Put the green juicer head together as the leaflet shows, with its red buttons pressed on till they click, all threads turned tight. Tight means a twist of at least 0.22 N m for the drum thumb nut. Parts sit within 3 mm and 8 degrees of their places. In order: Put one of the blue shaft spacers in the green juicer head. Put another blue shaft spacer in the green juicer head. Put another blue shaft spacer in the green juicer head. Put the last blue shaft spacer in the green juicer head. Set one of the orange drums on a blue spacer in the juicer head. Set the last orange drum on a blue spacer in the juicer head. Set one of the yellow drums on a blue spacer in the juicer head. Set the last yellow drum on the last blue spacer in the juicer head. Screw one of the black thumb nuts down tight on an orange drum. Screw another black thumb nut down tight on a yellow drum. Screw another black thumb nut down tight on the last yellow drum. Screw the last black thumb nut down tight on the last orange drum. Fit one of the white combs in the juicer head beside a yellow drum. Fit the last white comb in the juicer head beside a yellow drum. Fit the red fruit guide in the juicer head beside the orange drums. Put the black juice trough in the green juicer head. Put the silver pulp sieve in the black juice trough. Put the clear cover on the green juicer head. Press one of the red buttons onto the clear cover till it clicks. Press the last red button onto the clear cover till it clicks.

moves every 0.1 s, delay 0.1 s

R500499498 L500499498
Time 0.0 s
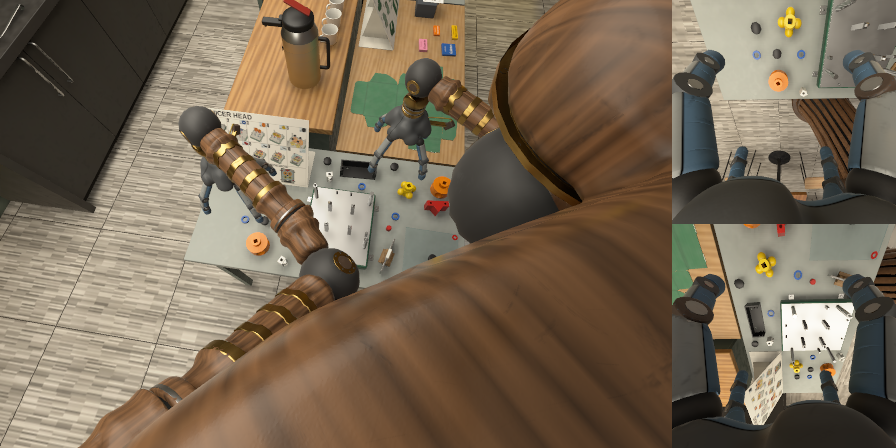C569 R550700392500600500418500443195t500390679i609500679m500609679r391500679e621629315 L429697355500600500582500558196t500610679i610500679m500390679r390500679e497633276 E465568

B500501497
B501502489
B503503477
B505505465
B506507456
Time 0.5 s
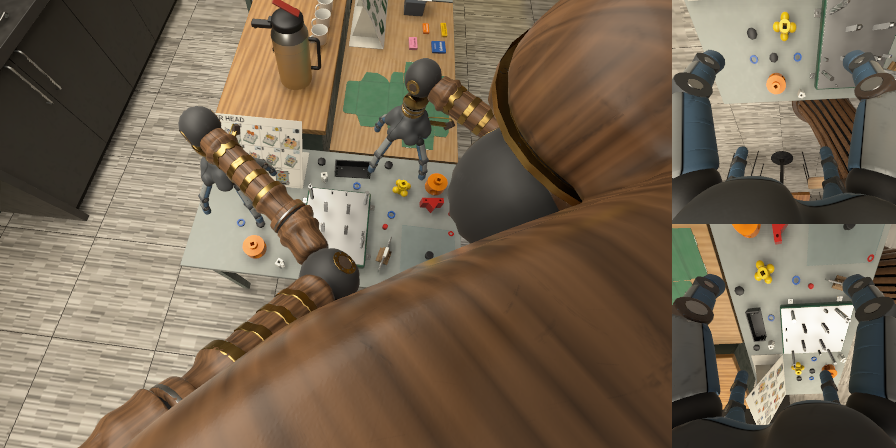C569 R550700392500600500418500443195t500390679i609500679m500609679r391500679e621629315 L429696355500600500582500558196t500610679i610500679m500390679r390500679e497633276 E465568

B507509447
B507510439
B508510433
B509511428
B510512425
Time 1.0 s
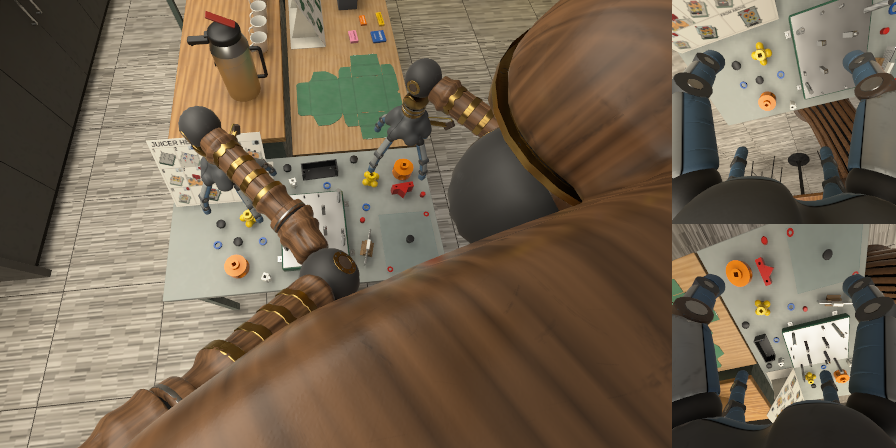C569 R550699392500600500418500443195t500390679i609500679m500609679r391500679e621629315 L429696355500600500582500558196t500610679i610500679m500390679r390500679e497633276 E465568

B510512424
B510511424
B510511426
B509511431
B508510437
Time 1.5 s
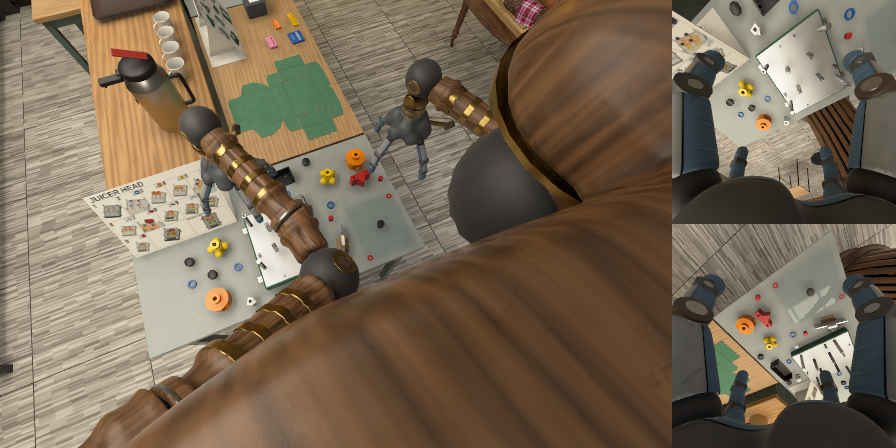C569 R550700392500600500418500443195t500390679i609500679m500609679r391500679e621629315 L429697355500600500582500557196t500610679i610500679m500390679r390500679e496633275 E465568

B507508444
B506507452
B504506462
B503504473
B502502484
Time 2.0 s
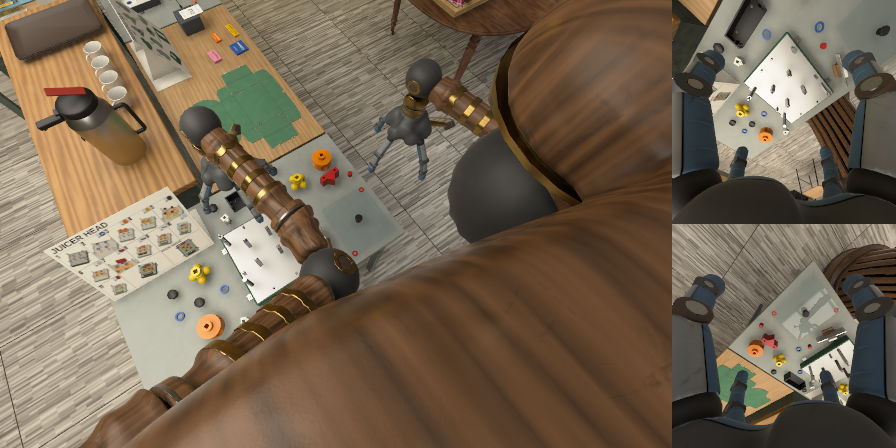C569 R550700392500600500418500443195t500390679i609500679m500609679r391500679e621629315 L429696355500600500582500557196t500610679i610500679m500390679r390500679e496633276 E465568

hold
hold
B500500500
E512498
E538495
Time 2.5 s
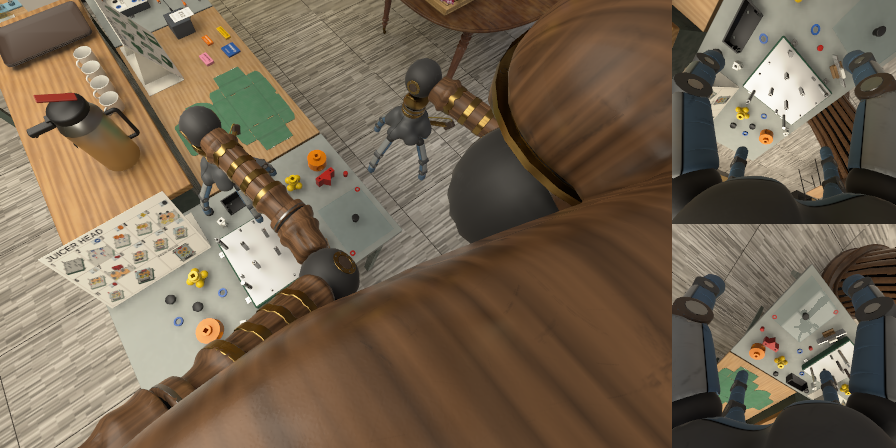C569 R552700391500600500418500443195t500390679i609500679m500609679r391500679e622629314 L430697356500600500582500557196t500610679i610500679m500390679r390500679e497633275 E465568

E571491
E598488
E608487
E597488
E569491
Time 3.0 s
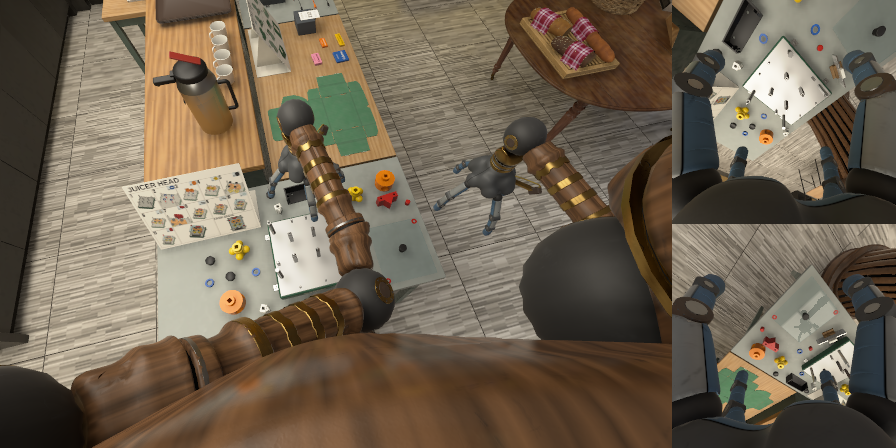C565 R616700349500600500401500487195t500390679i609500679m500609679r391500679e644630249 L492697373500600500599500513196t500610679i610500679m500390679r390500679e515633272 E493565

hold
hold
hold
hold
hold
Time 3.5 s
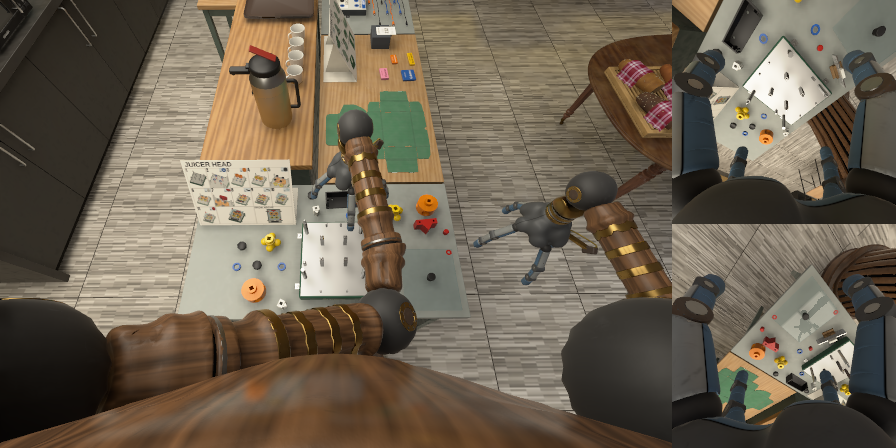C564 R630701333500600500400500500195t500390679i609500679m500609679r391500679e644630230 L510698373500600500600500500196t500610679i610500679m500390679r390500679e520634269 E500564

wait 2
Li503500499r497500499
Li513500495r487500495
Li523500489r477500489
Li529500483r471500483
Li523500484r477500484
Li514500489r486500489
Li507500494r493500494
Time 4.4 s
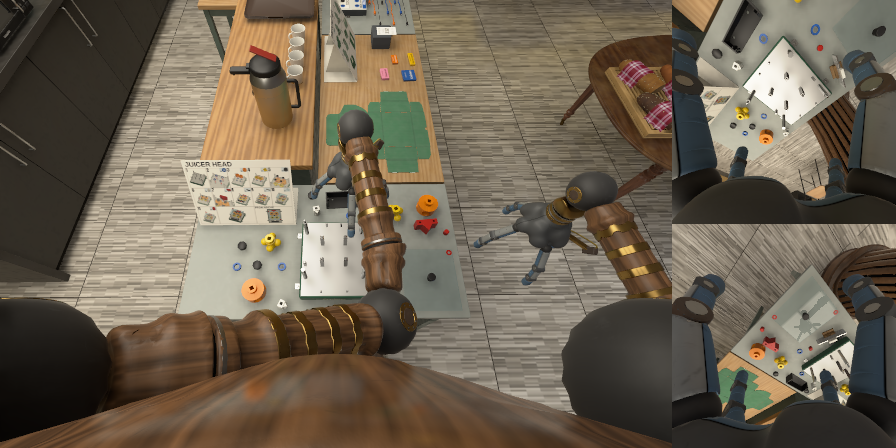C564 R630701333500600500400500500195t500390679i609500679m500609679r391500679e644630230 L510698373500600500600500500196t500610679i641500662m500390679r359500662e520634269 E500564

Li504500497
hold
Lr499500499
L498499498
L496500498500500501500
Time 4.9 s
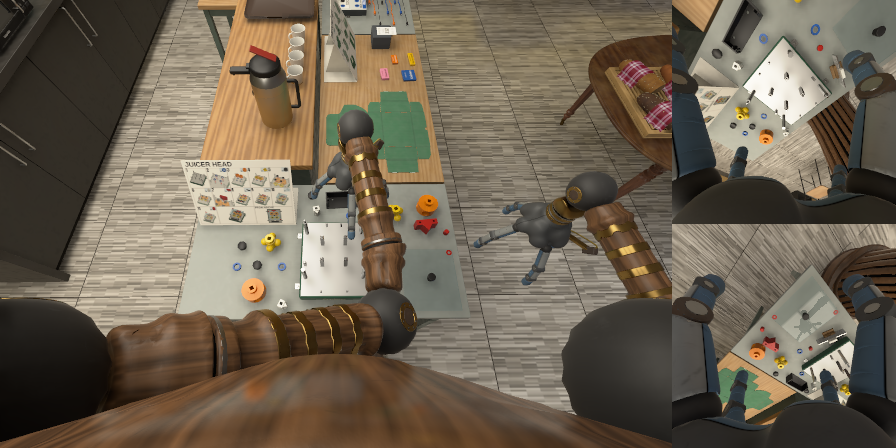C564 R630701333500600500400500500195t500390679i609500679m500609679r391500679e644630230 L510698373500600500600500500196t500610679i646500657m500390679r354500658e520634269 E500564

L495501498
L493501498500500502500
L491502498499500503500
L490502498499500503500
L488502497499500503500
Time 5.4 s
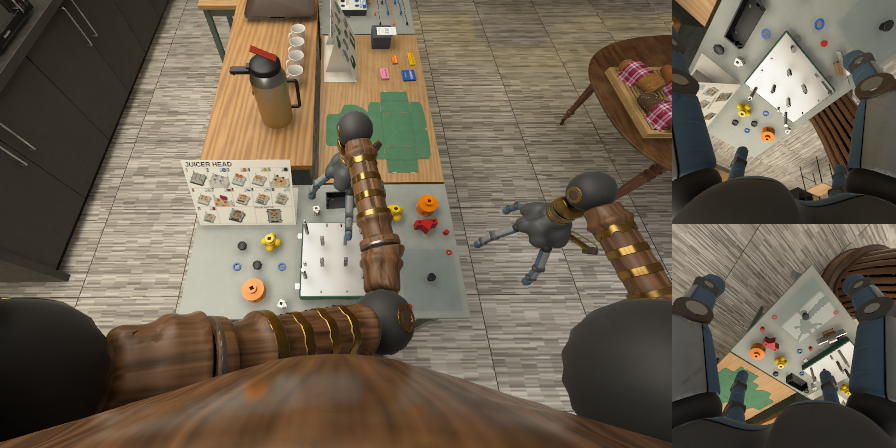C564 R630701333500600500400500500195t500390679i609500679m500609679r391500679e644630230 L507699372496600499600504500196t500610679i646500657m500390679r354500657e518635269 E500564

L487503497499500504500
L485504497499500504500e492508502
L483504496499500505500
L481504496499500505500
L481504496499500506500
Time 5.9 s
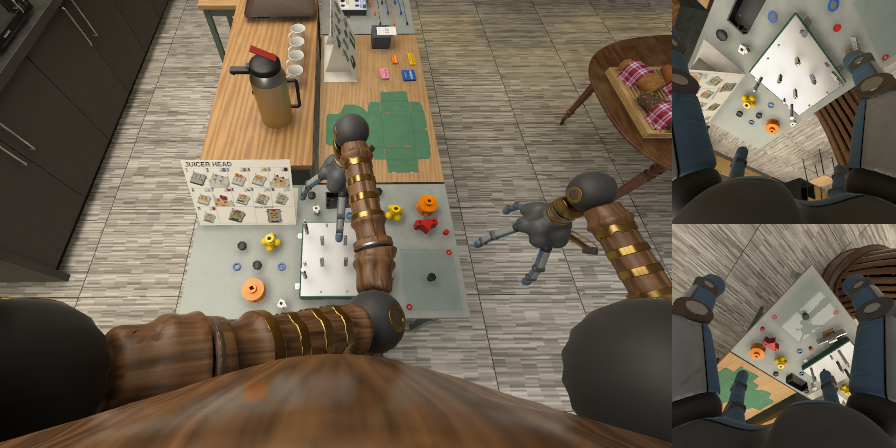C564 R630701333500600500400500500195t500390679i609500679m500609679r391500679e644630230 L499701371488599497599512500196t500610679i646500657m500390679r354500657e514639269 E500564

L479504495499500507500
L477504495498500507500e488510502
L476504495498500507500e487510503
L475504495498499508500e488509502
L473503494498499508500e487510502
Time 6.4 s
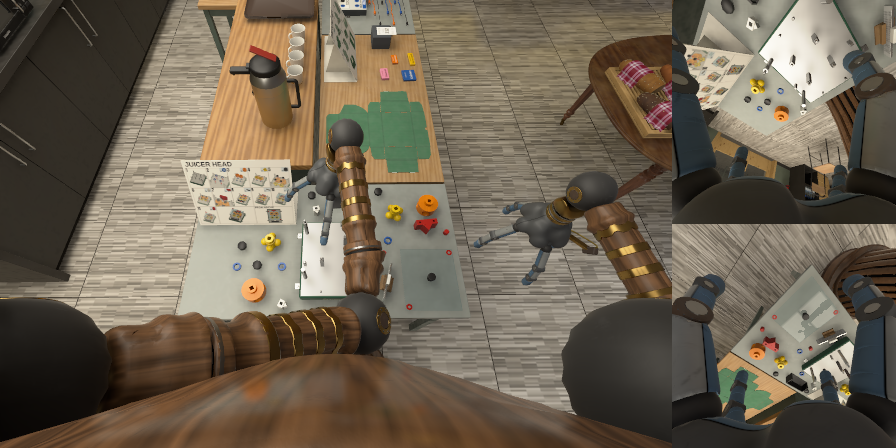C564 R630701333500600500400500500195t500390679i609500679m500609679r391500679e644630230 L487703369475597494597525499196t500610679i646500657m500390679r354500657e508645269 E500564

L472503494498500509500e486511502
L471502494498500509500e486510502
L470502494498500509500e485510502
L470501495498500510500e484511502
L470500495498500510500e483511502
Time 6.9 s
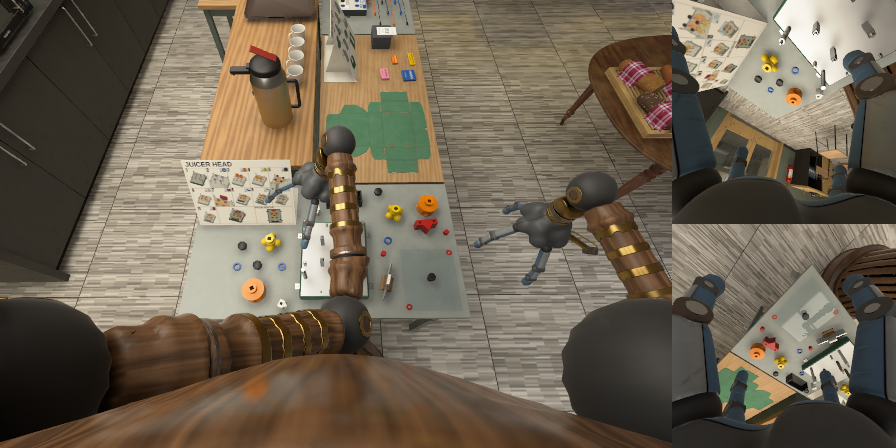C564 R630701333500600500400500500195t500390679i609500679m500609679r391500679e645630230 L469705366457590490590543498196t500610679i646500657m500390679r354500657e499651269 E500564

L469498496499500510500e482511502
L470497498499501509500e481511502
L473497500499502509500e480511504
L478496504500504507500e479510505
L486495509500506504500e480508506
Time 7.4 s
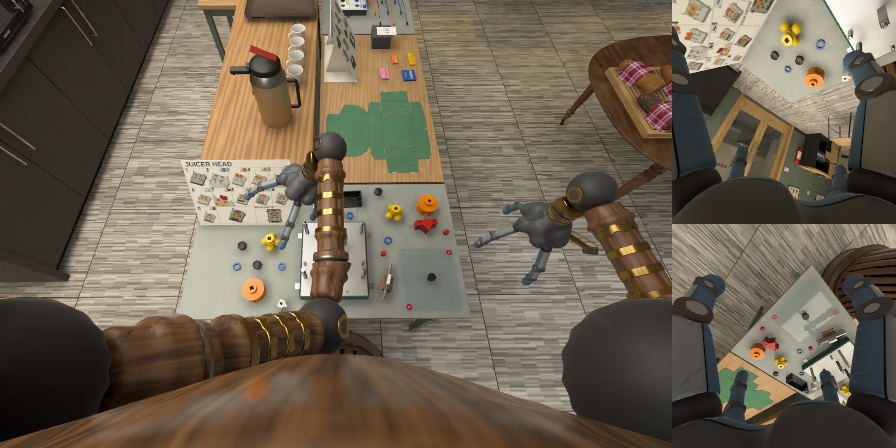C564 R631701333500600500400500500195t500390679i609500679m500609679r391500679e645630230 L454703367442581490581558494196t500610679i646500657m500390679r354500657e488658270 E500564

L496494513501507500500e484505507
L506494517502509497500e489503508
L514494519502511495500e491502508
L520494521503512493500e493501509
L523493521503512491500e494500509
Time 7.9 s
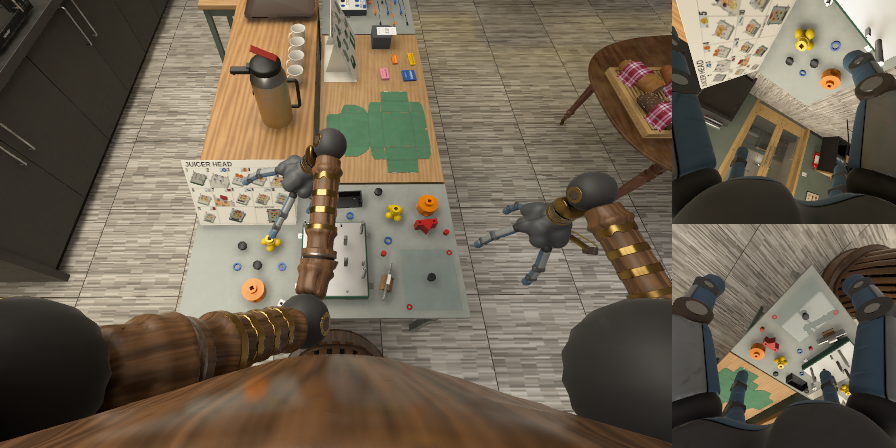C564 R631701333500600500400500500195t500390679i609500679m500609679r391500679e645630229 L458700376445583501582555483196t500610679i646500657m500390679r354500657e481660274 E500564

L525491521503513491500e494500510
L527491520503514491500e493500510
L529491518503514491500e493500509
L531490517503515491500e493499509
L533490515503516491500e493500509
